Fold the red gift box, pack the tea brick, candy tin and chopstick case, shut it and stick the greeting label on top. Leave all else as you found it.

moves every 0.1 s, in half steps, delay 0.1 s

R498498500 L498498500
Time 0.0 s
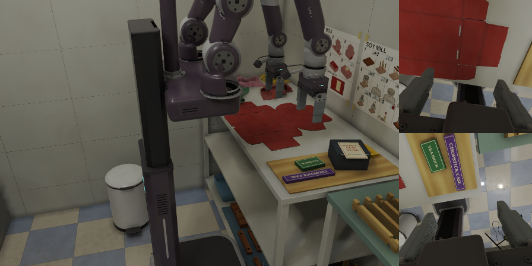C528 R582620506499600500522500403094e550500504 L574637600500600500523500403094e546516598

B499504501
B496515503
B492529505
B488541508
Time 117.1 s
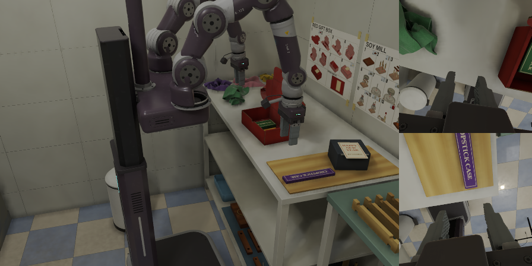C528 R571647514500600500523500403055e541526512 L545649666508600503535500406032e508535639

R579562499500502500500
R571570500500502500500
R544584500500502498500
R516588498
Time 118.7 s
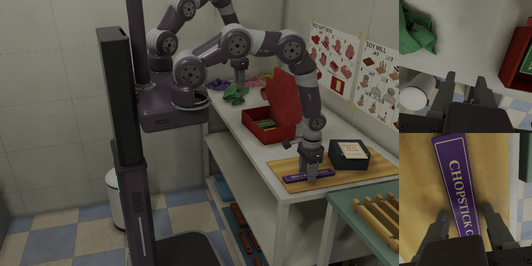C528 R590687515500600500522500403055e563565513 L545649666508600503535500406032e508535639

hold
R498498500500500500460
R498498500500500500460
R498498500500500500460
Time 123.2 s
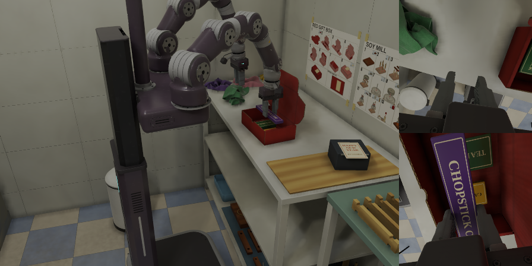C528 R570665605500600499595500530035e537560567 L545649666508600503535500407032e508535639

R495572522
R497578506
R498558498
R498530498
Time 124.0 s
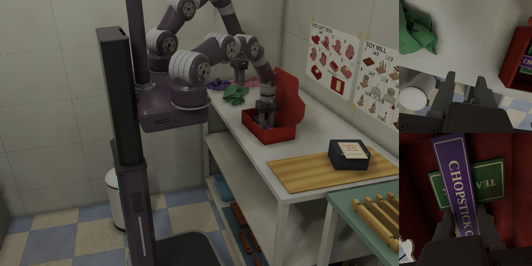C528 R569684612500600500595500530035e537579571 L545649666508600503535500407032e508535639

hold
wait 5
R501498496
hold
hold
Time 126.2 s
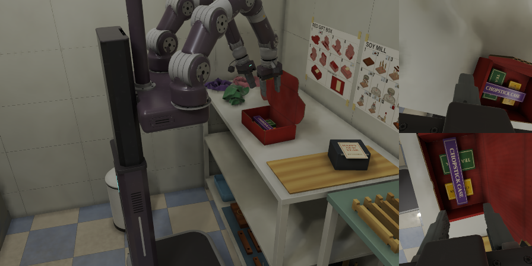C528 R570636602513598513594484531054e529532555 L562652661539592492545473415000e508542641

R547416484509500491500e497474477 Le495508495
R559426494510498489500e506478473
R571450514512498490500
R578476531512500490500
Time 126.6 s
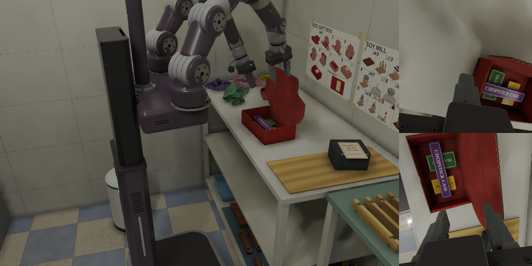C528 R580619599519596521592475530054e528524547 L562652661540591491545472415000e507543640

R557494526507500493500
R523498509
hold
hold
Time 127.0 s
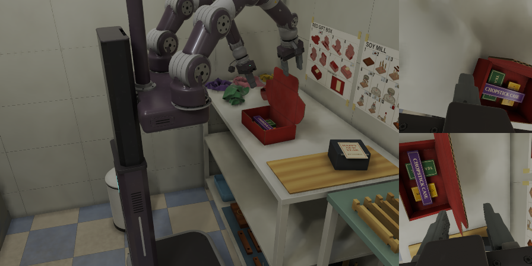C528 R592616604523594526591470529054e533528549 L562652661539591491545472415000e507543640

hold
hold
hold
R500500500 L501500496
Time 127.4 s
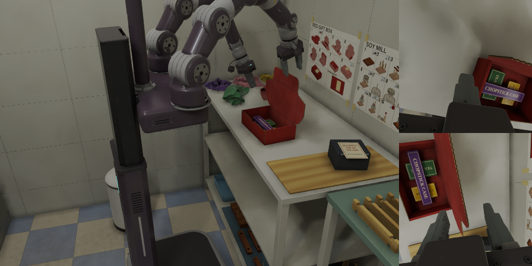C528 R592616604524594526591469529054e533528549 L562652661540591491545472415000e507543640

hold
hold
hold
R497522495 L533496507
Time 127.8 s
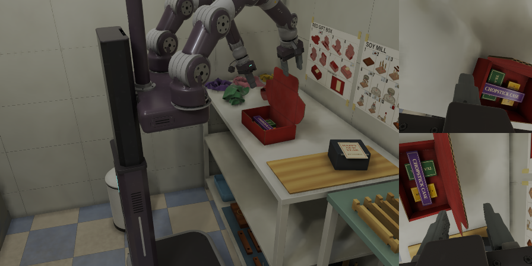C528 R592616604524594526591469529054e533528549 L562652661540591491545472415000e507543640

R497546495 L568496518
R498558498 L580500521
R496556497 L578500517500498500500
R494554497500498500500 L566498487
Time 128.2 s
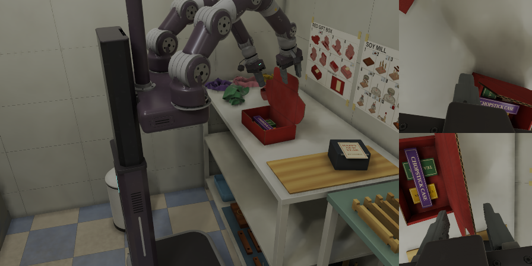C528 R592626604524594526591469529054e535532551 L576652665539592491545472415000e513548641

R493550495500498500460 L548500460
R495530495502500500460 L505500462503500496500
R497508495502500498460 L465498477503498494500
R496498497500500498484 L448498481503498494500
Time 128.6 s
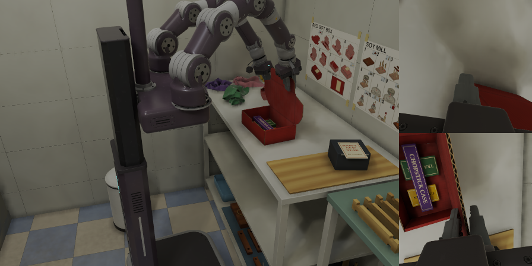C528 R591635604523594526591469529013e537537553 L582653659540591492545473415000e518551638

L449500475503500496500
L454500465503498494500
L463500458503498492500
L471500449501498492500
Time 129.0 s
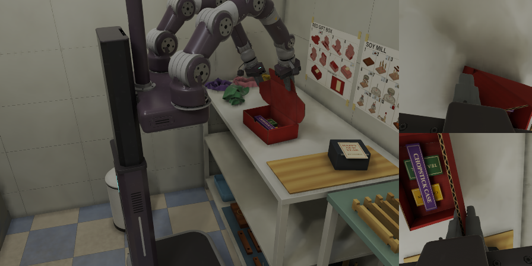C528 R591635604523594526590470531007e537537553 L572653654545589495546472415000e512546635

L480500443501498492500
L492500440503498492500
L502500442503498492500
L507500449501502494500
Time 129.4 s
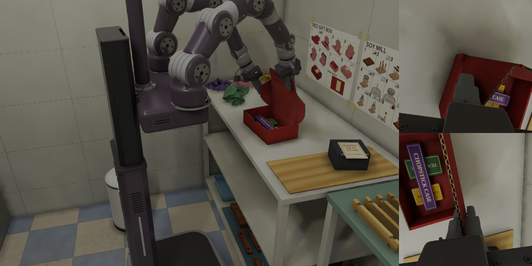C528 R591635604523594526590470531006e537537553 L570653642550586498545471416000e506546626

L512498457501508496500
L523498465501510496500
L530498470501510496500
L538498477500510498500
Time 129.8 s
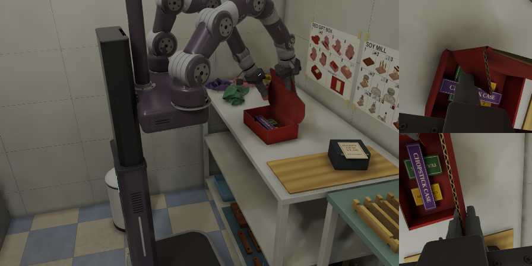C528 R591635604523594525590470530006e537537553 L574653634553585496541471413000e505548620

L538496485500508498500
L523498491
L508496497500502500500
L500496500
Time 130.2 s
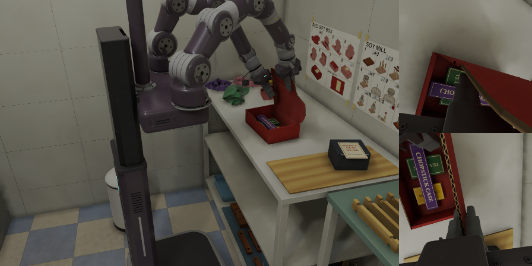C528 R591635604524594525590469529006e537537553 L580653632553585494537471412000e510549620

hold
hold
L496498499
L476498501498502502500
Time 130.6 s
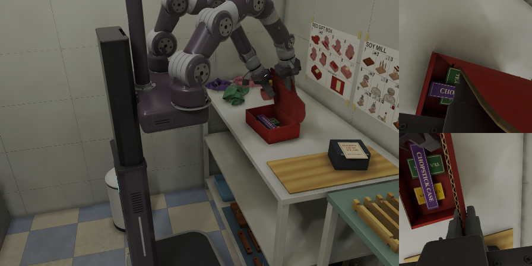C528 R591634604524594526590469529006e537537553 L580653632553585494536471411000e510549620

R498498498500500500540 L455498506497502506500
R496498497502498500540 L447498517496504512500
R496492497502498500540 L447496521496508516510
R498458498 L441490500501526520507
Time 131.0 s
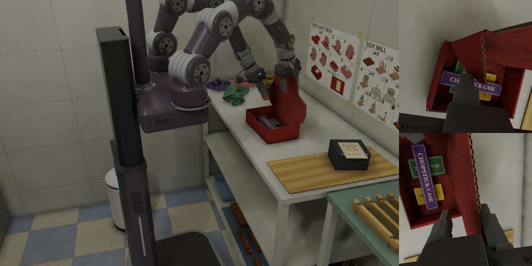C528 R591634604523594526590469530055e537537553 L571653635548587490535471411000e508546622

R499422496500502500495 L443476478511546522515
R499412480504512503500 L465448479522562513500
R500426458507526507488 L492422487528572500511
R504458432512544512500 L507412493529576494500
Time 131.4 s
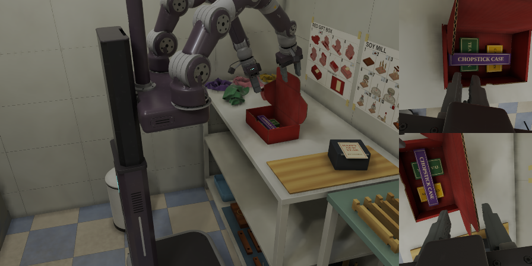C528 R591620601523594527592470524039e533529549 L563645633534593486503484401026e508536624

R504488414518560519488 L513412496531576492514
R505504404519568521500e502490472 L521414493531576492500e483452479
R505510404519570521489e501484452 L532418490531576492515
R498524415522570519500e504490460 L544426490531574492500
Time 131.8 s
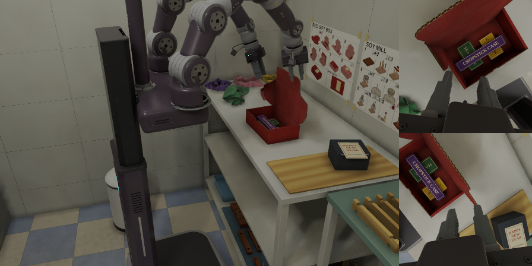C528 R592618583524593528596483477015e532522539 L566626631533594489449508414054e503524619

R488544430521570521493e510502469 L554436489529574492500
R477564448521570521500e516514486 L567460495529574492500
R471578464519568521494 L572482502527570492500
R478586473519568521500 L548494503517542492500
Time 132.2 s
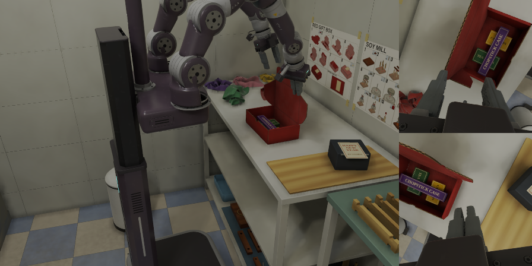C528 R589629570525592530572504430000e534522532 L579615630533594493413527458055e505522616

R487588480519570521500 L516498500505514495500
R501588490520570519500 L498496500500502498500
R516582502520564517500
R516550504513540510500
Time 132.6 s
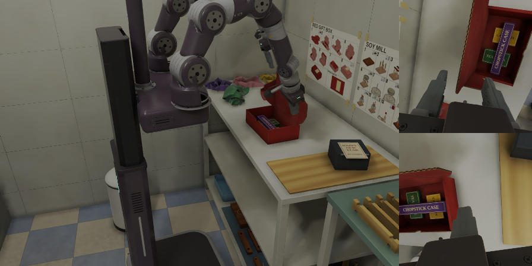C528 R588649566526592530525523406000e538535533 L583615630534594493409531471055e508524616

hold
hold
R498496502
hold
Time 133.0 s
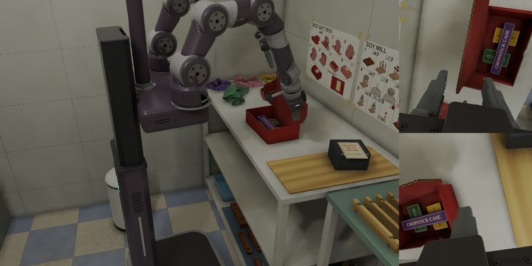C528 R590653567527592530513527405000e541541534 L584615630534594493409531471055e508524616

hold
hold
R498498502 L498498500
hold
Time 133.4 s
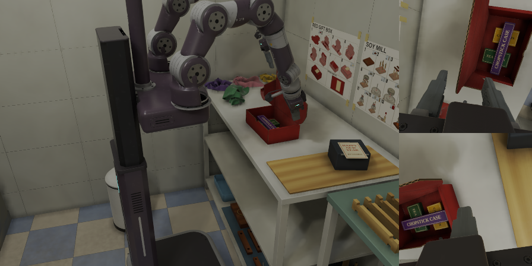C528 R590653567527591530514527405000e541541534 L584615631534594493409531471055e508524616

hold
hold
R537498509500502500500 L504522501e508526503
R576498519500504500500e531506510 L510546501500502500500e521538507
R591500525 L514558502
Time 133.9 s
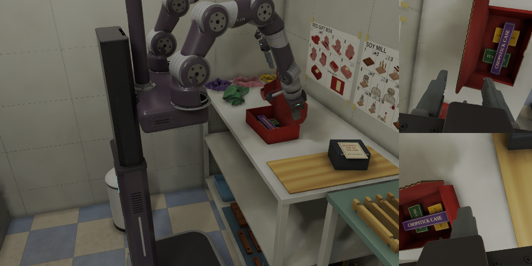C528 R593652568527591530513527405000e543541535 L584616631534594493410531471055e508526616

R589498529500504500500 L514556502500502498500
R558500545 L510556501500502498500
R522500556500502498500 L506550501500502498460
R485500532495498495500 L500530500500502498460
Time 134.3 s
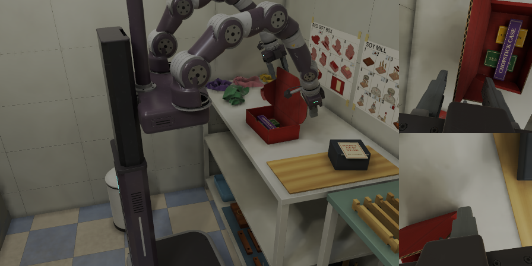C528 R611653575527592529511527404000e552548539 L588629631534594492409531472055e514534618

R462500499487494492500 L496508499500500500460
R458500484481492491500 L496498497500500500484
R463500489479490491500
R469502494479488489500 L502498500
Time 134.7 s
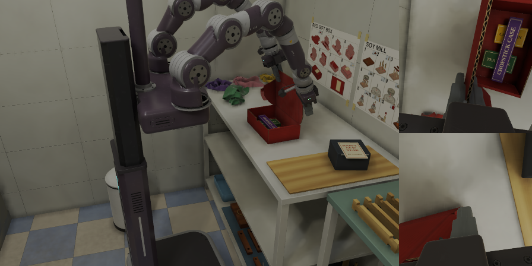C528 R606653578530593522515519403000e550546544 L587633631534594491408530474007e516537619

R467502501484488488500
R462500509488488486500e466502515 Le500498500
R460500513490490484500
R456500522494494487500
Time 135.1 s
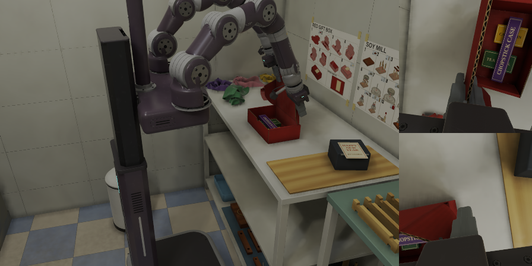C528 R599654578537592514525505403000e544544547 L588634632533594491408530474007e516537619

R455498530497498492500
R460500539
R470500544
R478500543500500498500
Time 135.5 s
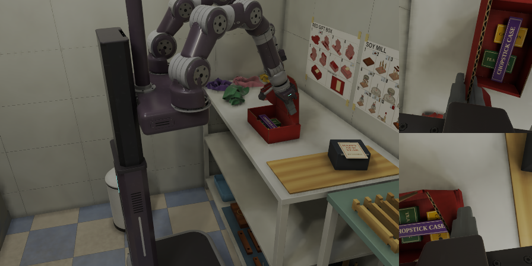C528 R590654585542590513528500404000e534547550 L588633631534594491408530474007e516537619

R486498542
R498496544503500496500
R508496544503500496500
R521496539
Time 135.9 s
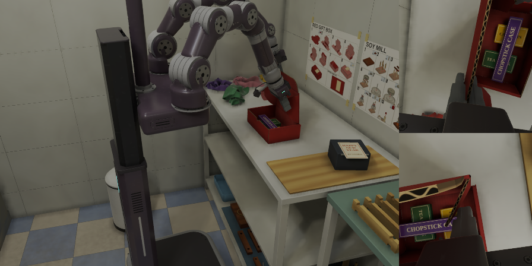C528 R588654594544589512527500404000e532549556 L588634632533594492408530474007e516537619

R528496532502498498500
R520496519
hold
hold
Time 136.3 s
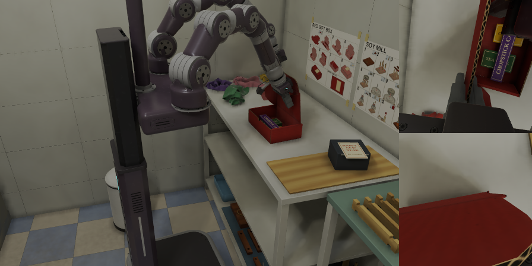C528 R592654601545589513528500404000e534552559 L588634632534594492409531473006e516537619

hold
hold
R497498495500500500500
R480500481499500504500
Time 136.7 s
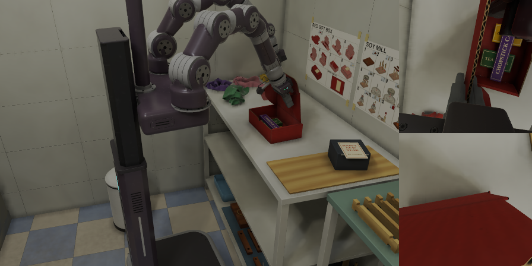C528 R592654601545588513528500404000e534552559 L588633632534594492409531473006e516537619

R465500465497500508500 L498498498500500500540
R464500453496500512500 L496496497500500498540
R465504447496500516510 L498490498500500498540
R444516452493500523500 L504458499500500500518
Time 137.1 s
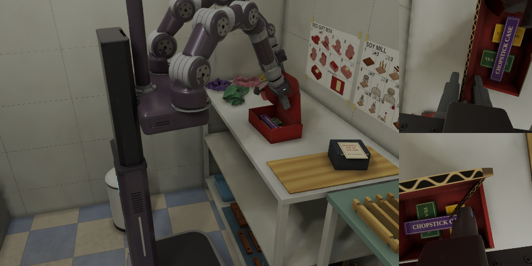C528 R587654596540591512528500404000e533547557 L588633632534594492409531473037e516537619

R422528465492500529532 L510424499500500500506
R433554462490500525500 L519416495504500501500
R458576456492500517496 L530426486510498503494
R486592468497500510500 L553452471518494504500
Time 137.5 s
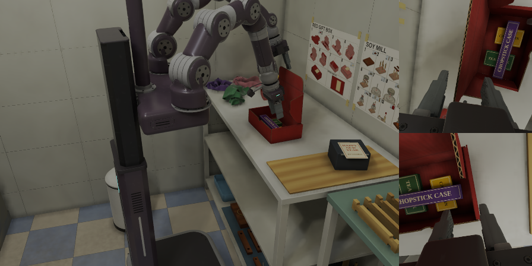C528 R575660587524597507528500404042e535545557 L590621631534594493409531473053e514531617

R506590487499500504471 L566484459523492507500
R507558495 L565526471520494505500
L550552489510496501500
L527542498
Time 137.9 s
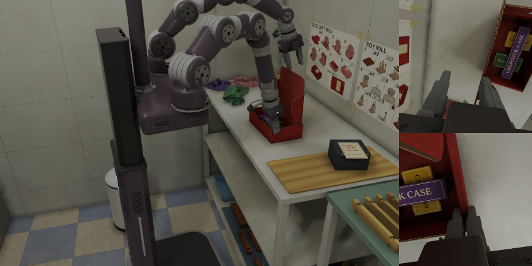C528 R574676583520598506528500404009e540557559 L603617625530595508409531473046e522537610

R495514495498500502497
R495514495500500502500
L500498498
hold
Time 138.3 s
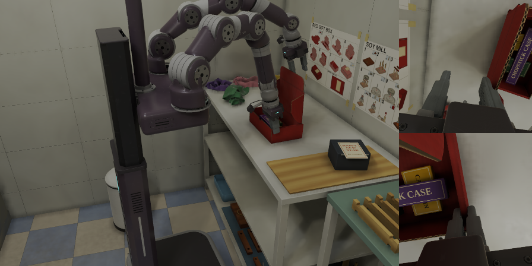C528 R574676584521598506528500404009e539557559 L606623625529595509409531473046e525543610

hold
hold
hold
R499506496498500502517
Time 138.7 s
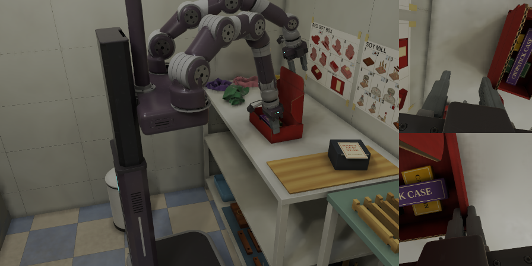C528 R574676584521598506528500404009e539558559 L606622625530595509409531473046e525543610

R505500497
R519500507
R525506512500502500500
R517506508
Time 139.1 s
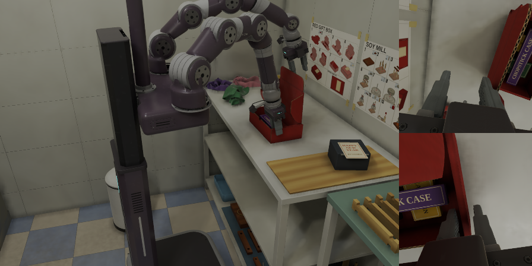C528 R577677584520598505528499404026e541558559 L607623625530595509409531473046e525543610

R506500501
hold
R498498500500500500482
hold
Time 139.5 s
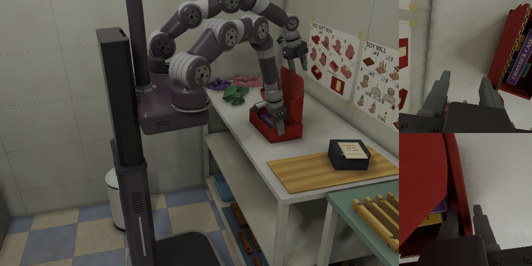C528 R579678585520598505527499404026e542560559 L606622625530595509409531473046e525543610

hold
R498502498500500498497
L496496499
L494492501502502500500
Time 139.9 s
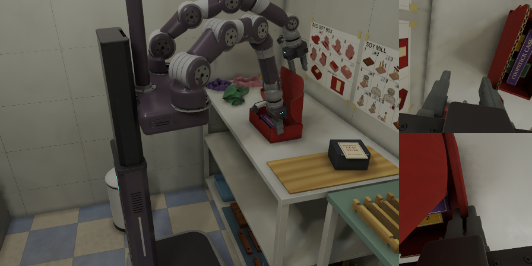C528 R579677585520598505527499404009e542560559 L606622625530595509409531473046e525543610

L486486502
L457490492500502502500
L428500480499502504500
L418510476499500508500
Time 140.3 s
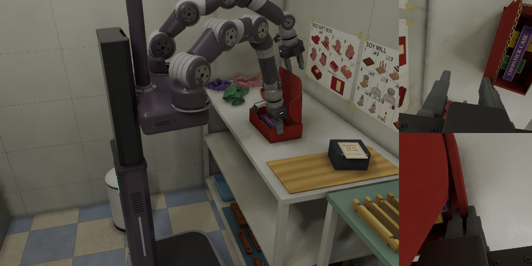C528 R579677585520598505527499404009e542560559 L600621624529595509408531474046e522538610

L422518477497500510500
L438522481497500510500
L452526483496500512500
R500502498 L467538487496500516500
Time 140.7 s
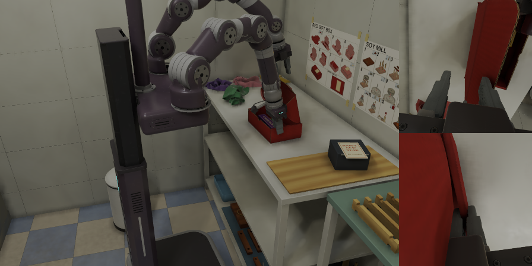C528 R578677585522597506528499404009e542560559 L586625621525597507407526474045e515531608

L483548492496500518500
R501502496499504504500 L497552494496500518500
R501502496 L505550497494500515500
L504544499496498512500
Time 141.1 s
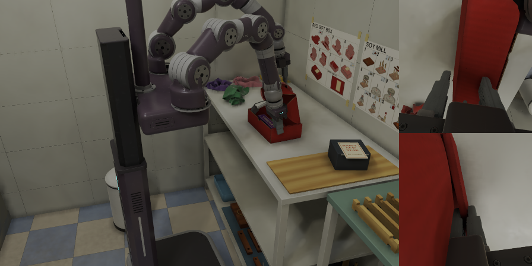C528 R579677585520598506528500404009e542560559 L584634620514599505405514474046e519536608

L504538501497498508500
L504540499497500508500
R498500498498502500527 L502542498497500508500
L502528498
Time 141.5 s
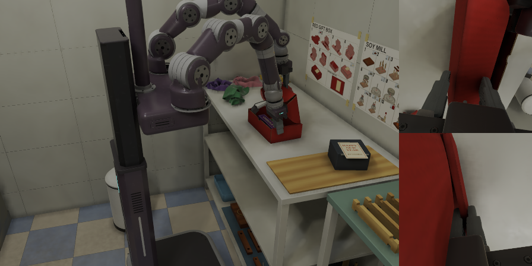C528 R579677585520598506528500404012e542560559 L585642620506600502404506473047e525544610

L500512500500500502500
R498498500500502500500 L498504500500500500500
L498502500500500498497
hold
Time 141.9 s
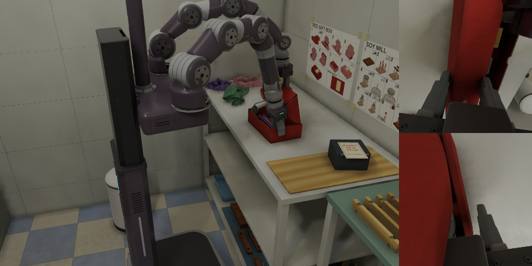C528 R579678585520598505527499404036e542560559 L585644620505600502404505473047e526547610

R496494497 L500500500500500500496
R481470491
R466444481
R467438461
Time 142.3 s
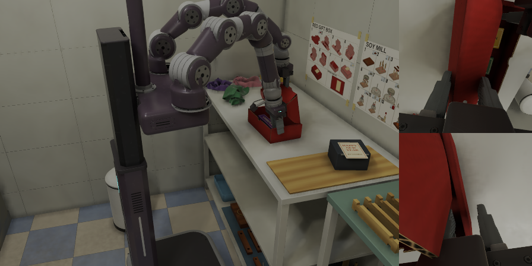C528 R576673584520598505527500404036e541557559 L585644620505600502404505472043e526547610

R476446442e495436467 L494504497e502508500
R488454430499500504500e501466482 L484512496e498502500
R498462427497500510500 L473524492500500500503
R510468427494500517500 L469530492503502496500
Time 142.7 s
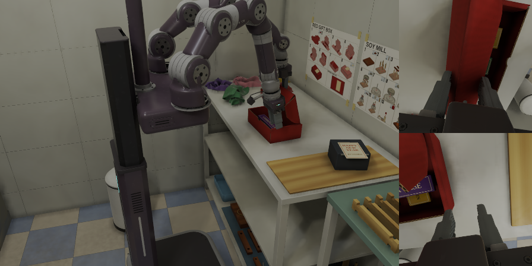C528 R572662572519598505527500404036e538544552 L583646620505600502404506472043e526547610

R519472434492500525500 L471530492503502490500
R525474439492500529500 L475530492505500480497
R525470439494500531500 L473534492504500472500
R517476454495500523500 L471536492504502468500
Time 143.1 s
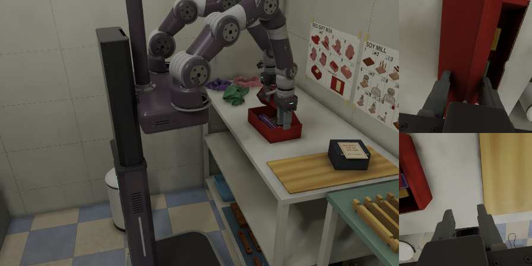C528 R577656558501600500527500404036e546538543 L578652618516599504405517473045e523544609

L475536492503504466500
R501498496 L479534493502504468500
Re500502500 L482534497504502472500e506518501
L486534498504502474500
